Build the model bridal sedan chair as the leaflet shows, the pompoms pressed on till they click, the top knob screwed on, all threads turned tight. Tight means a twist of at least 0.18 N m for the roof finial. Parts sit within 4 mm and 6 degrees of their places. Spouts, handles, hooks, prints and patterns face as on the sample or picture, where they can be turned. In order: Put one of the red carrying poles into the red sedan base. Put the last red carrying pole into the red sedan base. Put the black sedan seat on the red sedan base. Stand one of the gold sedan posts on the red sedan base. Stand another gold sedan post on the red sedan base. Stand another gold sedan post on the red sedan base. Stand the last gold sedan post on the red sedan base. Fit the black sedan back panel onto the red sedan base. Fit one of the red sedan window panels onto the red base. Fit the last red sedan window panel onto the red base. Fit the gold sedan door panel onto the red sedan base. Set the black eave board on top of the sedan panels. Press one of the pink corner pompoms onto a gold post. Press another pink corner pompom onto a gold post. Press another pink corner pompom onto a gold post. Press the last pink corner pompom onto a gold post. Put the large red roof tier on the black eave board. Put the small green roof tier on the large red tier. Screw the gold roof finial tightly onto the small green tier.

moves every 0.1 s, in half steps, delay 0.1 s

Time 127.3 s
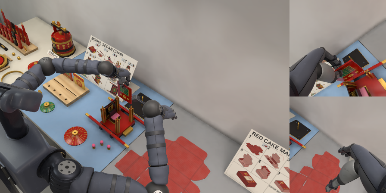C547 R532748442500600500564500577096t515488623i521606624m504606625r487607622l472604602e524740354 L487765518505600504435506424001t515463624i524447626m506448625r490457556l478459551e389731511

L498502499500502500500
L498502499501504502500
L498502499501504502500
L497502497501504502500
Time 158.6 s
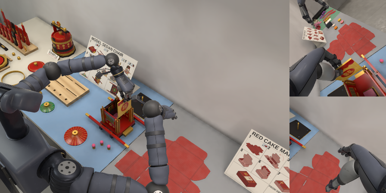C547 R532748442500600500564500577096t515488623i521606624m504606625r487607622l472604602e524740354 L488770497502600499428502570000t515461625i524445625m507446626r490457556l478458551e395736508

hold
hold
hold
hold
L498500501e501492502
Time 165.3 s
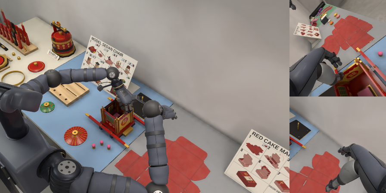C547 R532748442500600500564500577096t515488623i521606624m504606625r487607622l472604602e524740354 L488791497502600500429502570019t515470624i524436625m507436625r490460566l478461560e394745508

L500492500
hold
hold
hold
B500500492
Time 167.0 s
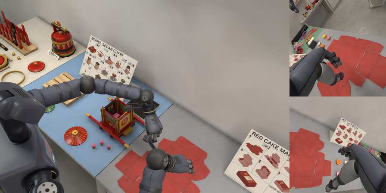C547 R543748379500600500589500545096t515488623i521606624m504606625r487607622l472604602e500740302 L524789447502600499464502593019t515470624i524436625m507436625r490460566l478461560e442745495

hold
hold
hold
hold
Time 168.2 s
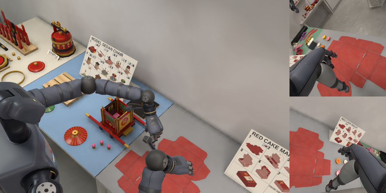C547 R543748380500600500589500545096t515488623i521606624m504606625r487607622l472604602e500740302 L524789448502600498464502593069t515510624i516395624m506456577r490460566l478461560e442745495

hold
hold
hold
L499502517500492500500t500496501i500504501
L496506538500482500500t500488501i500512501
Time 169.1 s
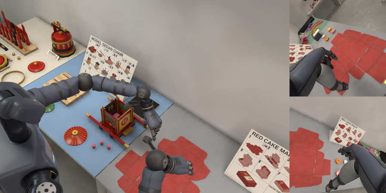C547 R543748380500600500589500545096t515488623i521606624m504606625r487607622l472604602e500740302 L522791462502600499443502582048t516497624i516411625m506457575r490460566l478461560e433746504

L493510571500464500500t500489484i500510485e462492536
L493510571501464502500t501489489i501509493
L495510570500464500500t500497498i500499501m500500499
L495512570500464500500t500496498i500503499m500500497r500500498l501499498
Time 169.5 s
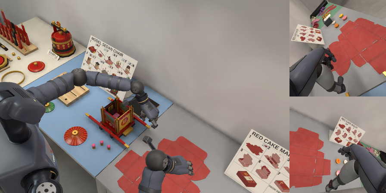C547 R543748380500600500589500545096t515488623i521606624m504606625r487607622l472604602e500740302 L521793477502600500423501564026t516482607i516426608m506457575r490460566l478461560e425745511

L493512571501464502500t501496499i501504499m500500499r500500501l501500500
L493510571501464502500t501496499i501502499m500500501r500500501
L493510572502462499500i500503500
L493510572502462499500t499501499i500502499m500500499r500500499l500500499
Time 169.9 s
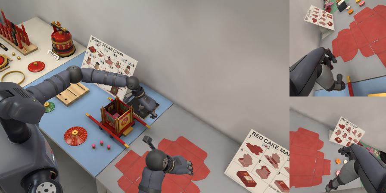C547 R543748380500600500589500545096t515488623i521606624m504606625r487607622l472604602e500740302 L519796493501600500408501540021t517478606i517428608m506457574r490460566l479461560e418745515

L495512570500464500500t500501500i500502500m500500501r499500500l500499500e479492512
L495512570500464500500i500502500m501500500l500499500
L495510572500464500500t500499500i500502500m500500498r500500498l500500498
L493512571500464500500i500501500m500499500r501500500l500501500
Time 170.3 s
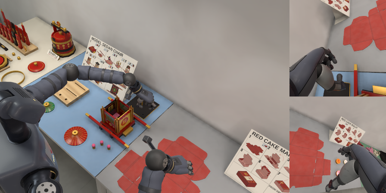C547 R543748380500600500589500545096t515488623i521606624m504606625r487607622l472604602e500740302 L518798509501600500401501512020t517479606i517430607m507457574r490460566l479460559e414744518

L493512571500464500500t500498500i500499500m500500501r500500501
L493510571501464502500
L493512572501464502500
L495516570502464499500
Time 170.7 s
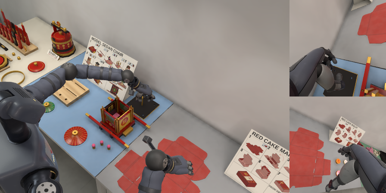C547 R543748380500600500589500545096t515488623i521606624m504606625r487607622l472604602e500740302 L516801524500600500401500485019t517477606i517430607m507456574r490460566l478461559e413744518

L495520570502464499500e506498498
L494526568500464500500
L496534566500464500500
L495546557501466502500
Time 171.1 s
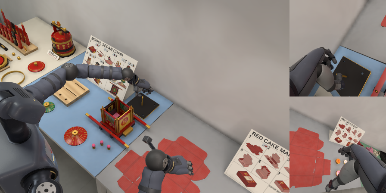C547 R543748380500600500589500545096t515488623i521606624m504606625r487607622l472604602e500740302 L515806540500600500409500458019t517477606i517430607m507457574r490460566l478461559e415746517

L497548540502474499500
L498544521502482499500
L498526509
L499508502500498500500
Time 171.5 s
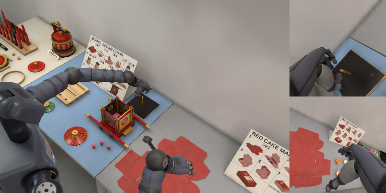C547 R543748380500600500589500545096t515488623i521606624m504606625r487607622l472604602e500740302 L514815548500600500418500443019t517477606i517430607m507457574r490460566l478461559e418749514

hold
hold
hold
hold
L500514500t501495500i501505500
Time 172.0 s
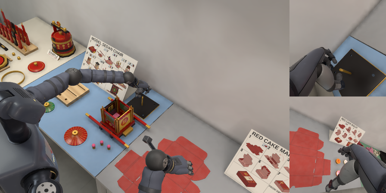C547 R543748380500600500589500545096t515488623i521606624m504606625r487607622l472604602e500740302 L514816548500600500418500443019t517477606i517430607m507457574r490460566l478461559e418750514

L502528501500498500500
L502534501i500505500
L501534502t500498500i500505500
L499530498i500505500
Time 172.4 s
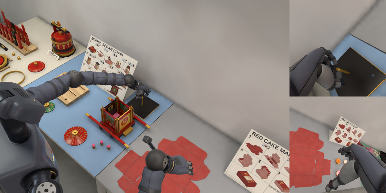C547 R543748380500600500589500545096t515488623i521606624m504606625r487607622l472604602e500740302 L515823548500600500419500442010t518471606i518436608m507457574r490460566l478461559e420753512

L500520500t500498500i501505500
Lt500497500i501505500
Lt500496500i500505500
Lt500496500i500505500
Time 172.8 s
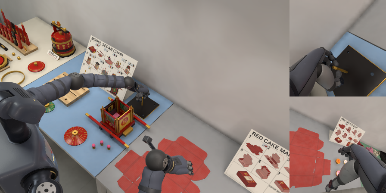C547 R543748380500600500589500545096t515488623i521606624m504606625r487607622l472604602e500740302 L515826548500600500419500442004t517468607i519443608m507457574r490460566l478461559e421754511

Lt500496500i500505500
Lt500497500i501505500
L500500500t500499499i500501499
Lt501496496i501504496m500500497r500500497l501499498
Lt501491494i501508494
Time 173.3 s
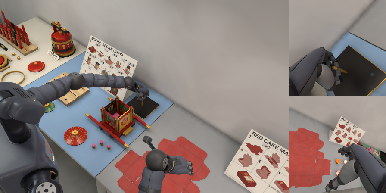C547 R543748380500600500589500545096t515488623i521606624m504606625r487607622l472604602e500740302 L515825548500600500419500442000t517466607i519446608m507457574r490460566l479461559e421754511

Li502508495m500500497r500500497l501500497
Lt501490496i502510495m500500497r500500497l501500497
L499494498t500493497i501508496m500500497
L499474498t500496499i500504498m500500497r500500497l500500498
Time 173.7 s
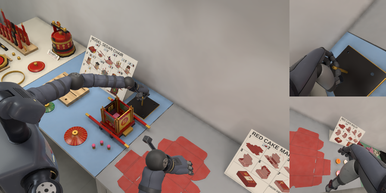C547 R543748380500600500589500545096t515488623i521606624m504606625r487607622l472604602e500740302 L515825548500600500419500442000t518465606i520447608m507456570r490460562l479461556e421754511

L500450500m500500497r500499497l500500498e490468515
L499424502t500495498i501506497m500500497l500500498
L500404500502500499500m500500497r500499497l500499498
L499396498t501493497i502507496m500500497
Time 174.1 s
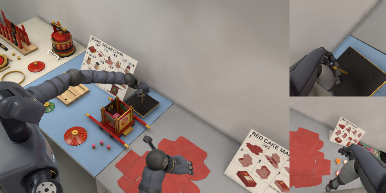C547 R543748380500600500589500545096t515488623i521606624m504606625r487607622l472604602e500740302 L515813548500600500419500442000t517465606i519447608m507456566r490459559l479460553e418747515

L497396497t501492496i502508495m500499498r500499498l500499499
L492400494t501491495i501509494l500499499
L486402487t501491495i500510493m500499499r500499499e478456517
L473408472499502498500r500499499l500499499e460458522
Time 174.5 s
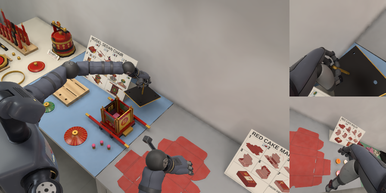C547 R543748380500600500589500545096t515488623i521606624m504606625r487607622l472604602e500740302 L514791547501600501419501442000t517465606i523448608m507455563r490458556l478459551e413737519

L461418459501502498500t502489495i498510493e451460524
L447438446t504489495
L438456434499500498500
L434476429499500498500
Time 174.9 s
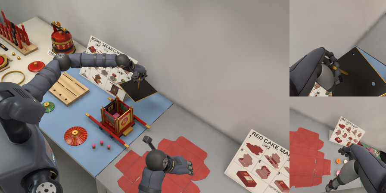C547 R543748380500600500589500545096t515488623i521606624m504606625r487607622l472604602e500740303 L504775537502600502418503442000t517465606i519447609m507455563r490458556l478458551e400731524

L431490426501500498500
L429498424
L429502426500502500500e446496509
L434508427499502498500e453496503
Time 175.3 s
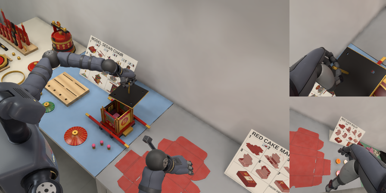C547 R543748380500600500589500545096t515488623i521606624m504606625r487607622l472604602e500740302 L489773521505600503418506443000t519465607i519447609m507455563r490458556l478458551e387731527

L439516432
L453528451500500500500
L473530470
L488520487
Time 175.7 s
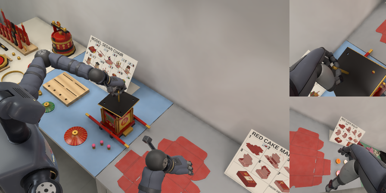C547 R542748380500600500589500545096t515488623i521606624m504606625r487607622l472604602e500740302 L478777508506600504418507443000t519465607i519447609m507455563r490458556l478458551e381732527

hold
L499500498
hold
hold
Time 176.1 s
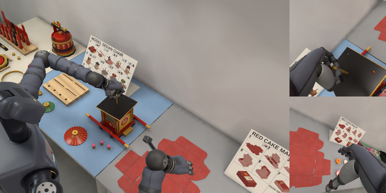C547 R543748380500600500589500545096t515488623i521606624m504606625r487607622l472604602e500740302 L477779507506600504418507443000t519465607i519447609m507455563r490458556l478458551e381732527

hold
L502500499
hold
hold
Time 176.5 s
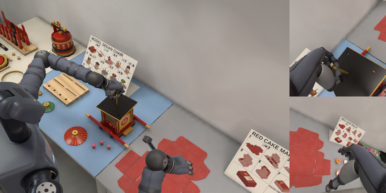C547 R543748380500600500589500545096t515488623i521606624m504606625r487607622l472604602e500740302 L477779507506600504418507443000t519465607i519447609m507455563r490458556l478458551e381733527

Lt500489495r499499500
hold
hold
L500498500500504500500
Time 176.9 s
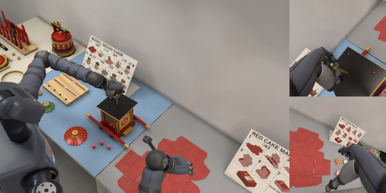C547 R543748380500600500589500545096t515488623i521606624m504606625r487607622l472604602e500740302 L477779507506600504418507443000t518465607i519447609m507455563r490457556l478458551e381733527

L500496500500506500500
L498496501500508500500
L498498501500508500500
L498500501500508500500
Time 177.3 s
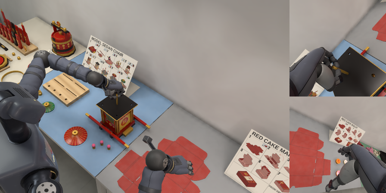C547 R543748380500600500589500545096t515488623i521606624m504606625r487607622l472604602e500740302 L477779507506600504415507447000t518465607i519447609m507455563r489457556l478458551e379732527

L498500501500508500500
L500498500500506500500
L500498500502506499500i502512491
hold
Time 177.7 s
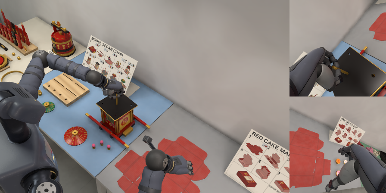C547 R543748380500600500589500545096t515488623i521606624m504606625r487607622l472604602e500740302 L477779507506600503413507452000t518465607i519447609m507455563r489457556l478458551e378733527

hold
L499498498500496500500
L499496498500492500500
L499496498500490500500
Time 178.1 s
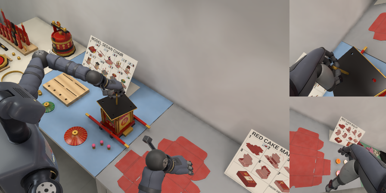C547 R543748380500600500589500545096t515488623i521606624m504606625r487607622l472604602e500740302 L477779507506600504413507451000t517465607i520447609m507455563r489457556l478458551e379733527

L500498500500490500500
L500500500500492500500
L498500501500492500500
L498498499500492500500
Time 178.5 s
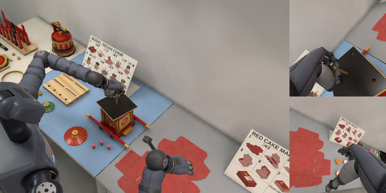C547 R543748380500600500589500545096t515488623i521606624m504606625r487607622l472604602e500740302 L477779507506600504417507445000t517465607i520447609m507455563r489457556l478458551e380733527

L499498498500492500500
hold
hold
hold
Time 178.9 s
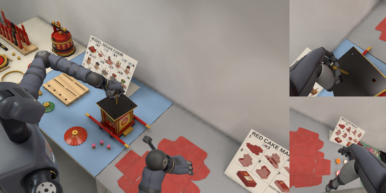C547 R543748380500600500589500545096t515488623i521606624m504606625r487607622l472604602e500740302 L477779507506600505419507441000t517465607i520447609m507455563r489457556l478458551e381733527

L498498501500496500500
L498498501500492500500
L500498500500492500500
L500498500502492501500t503490496
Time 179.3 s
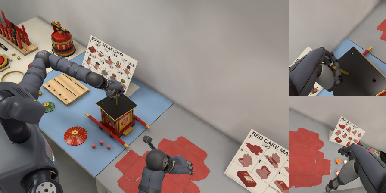C547 R543748380500600500589500545096t515488623i521606624m504606625r487607622l472604602e500740302 L477778507506600505421507439000t517465607i520447609m507455563r489457556l478458551e382733527

L501498502502492501500
L500498500500492500500
L500500500500492500500
L500500500502494499500
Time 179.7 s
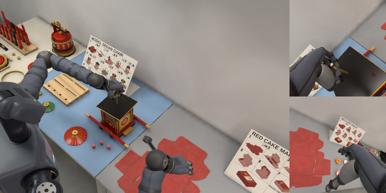C547 R543748380500600500589500545096t515488623i521606624m504606625r487607622l472604602e500740302 L477778508505600506425508434000t519465607i520447609m507455563r489457556l478458551e384733527

hold
hold
hold
L499488498499506502500
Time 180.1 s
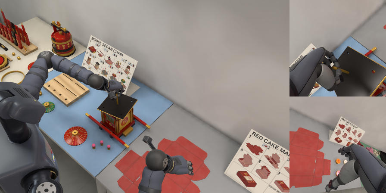C547 R543748380500600500589500545096t515488623i521606624m504606625r487607622l472604602e500740302 L477779508505600507427508433000t519465607i520447609m507455563r489457556l478458551e385733527

L499480496499514502500
L499486498501522502500
L499498498501526504500
L499508498501522504500e486492502
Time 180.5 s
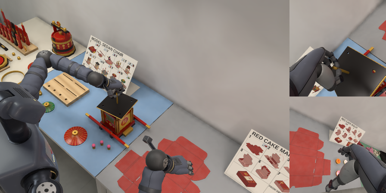C547 R543748380500600500589500545096t515488623i521606624m504606625r487607622l472604602e500740302 L477776507504600506419507442000t519465607i520447609m507455563r489457556l478458551e382732527

L499514498501516502500e488494501
L499510498501510502500e496504499
L500504500e498504501
hold
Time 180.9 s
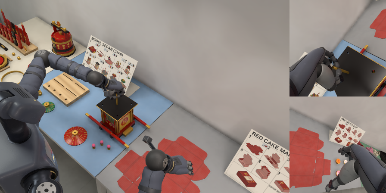C547 R543748380500600500589500545096t515488623i521606624m504606625r487607622l472604602e500740302 L477779507502600507413505451000t519465607i520447609m507455563r489457556l478458551e381732527

hold
hold
L500502500
L499506502
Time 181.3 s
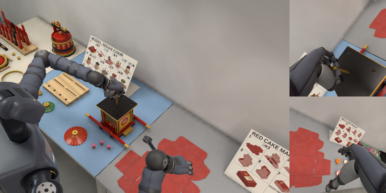C547 R543748380500600500589500545096t515488623i521606624m504606625r487607622l472604602e500740302 L477779507502600507413505451000t519465607i520447609m507455563r489457556l478458551e381732527

L499508502
L498508501
L499510498
L499510498
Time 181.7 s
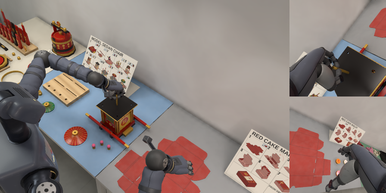C547 R543748380500600500589500545096t515488623i521606624m504606625r487607622l472604602e500740302 L477781508502600506413505451000t519465607i520447609m507455563r489457556l478458551e381733527

L500508500
L500508500t500490495
L500508500
L500510500
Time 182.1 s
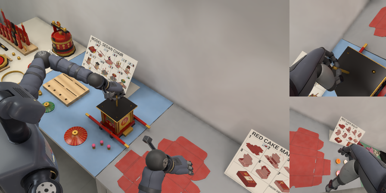C547 R543748380500600500589500545096t515488623i521606624m504606625r487607622l472604602e500740302 L477783508502600507413505451000t519465607i520447609m507455563r489457556l478458551e381734527

L500510500
L499508498
L499508498
L500508500
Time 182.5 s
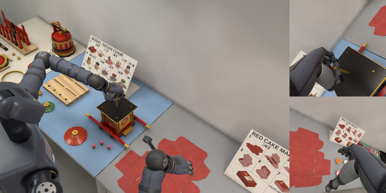C547 R543748380500600500589500545096t515488623i521606624m504606625r487607622l472604602e500740302 L477785507502600507413505451000t519465607i520447609m507455563r489457556l478458551e381734527

hold
hold
hold
L500504500t500495498i500506496
L500500500t500499500i500500501
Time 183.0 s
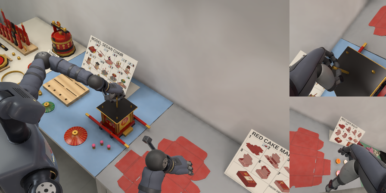C547 R542748380500600500589500545096t515488623i521606624m504606625r487607622l472604602e500740302 L477785507503600507413506451000t519465607i519447608m507455563r489457556l478458551e381734527

Lt500501500i500499500
Lt500503500i500497500
Lt500504500i500496499
Lt500508501i500489500m500501503r500501502l500501501
